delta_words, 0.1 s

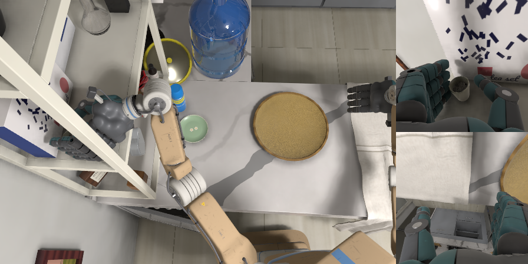R 693 1243 610, 13 92 37, -99 12 6, 156, tips 0 -96 181, 43 93 184, 14 93 184, -14 93 184, -43 93 184. L -383 781 300, -92 28 -26, -21 20 96, 59, tips 0 44 181, 43 -41 184, 14 -41 184, -14 -41 184, -43 -41 184. Camera 1463, -5 93 36, 100 5 0

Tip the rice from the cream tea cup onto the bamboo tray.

L right 2 down 1 near 1 ccw 1 close 7t500495500i500506500m500506500r500506500l500506500
